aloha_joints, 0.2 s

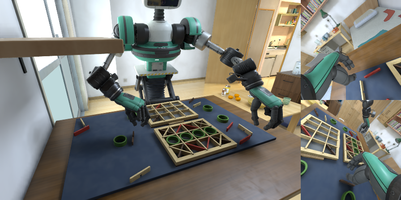R joints 33 32 -11 89 74 -86 -59, 521 -213 72, 3 11 -99, 30 95 12, 15, tips 15 32 124, 24 62 126, 7 62 126, -10 41 66, -22 39 60. L joints 63 38 -60 83 27 -70 60, 658 223 83, 8 2 -100, -95 -30 -8, 19, tips 15 -30 124, 23 -63 125, 6 -64 125, -10 -40 66, -21 -39 59. Torso joints 234. Base. Camera 1014 -281 384, -89 21 -40, 23 97 -1
[1.104, 0.660, -1.045, 1.447, 0.479, -1.213, 1.048, 0.20, 0.015, -0.030, 0.124, 0.023, -0.063, 0.125, 0.006, -0.064, 0.125, -0.010, -0.040, 0.066, -0.021, -0.039, 0.059, 0.568, 0.562, -0.189, 1.556, 1.293, -1.503, -1.022, 0.15, 0.015, 0.032, 0.124, 0.024, 0.062, 0.126, 0.007, 0.062, 0.126, -0.010, 0.041, 0.066, -0.022, 0.039, 0.060, 0.234, 0.000, 0.000, 0.000]

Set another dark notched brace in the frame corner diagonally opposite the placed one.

[1.104, 0.661, -1.044, 1.448, 0.480, -1.213, 1.048, 0.20, 0.015, -0.030, 0.124, 0.024, -0.064, 0.125, 0.006, -0.064, 0.125, -0.010, -0.041, 0.066, -0.021, -0.039, 0.059, 0.676, 0.555, -0.218, 1.359, 1.336, -1.558, -1.197, 0.15, 0.015, 0.032, 0.125, 0.024, 0.061, 0.126, 0.007, 0.062, 0.126, -0.010, 0.041, 0.066, -0.021, 0.039, 0.060, 0.234, 0.000, 0.000, 0.000]
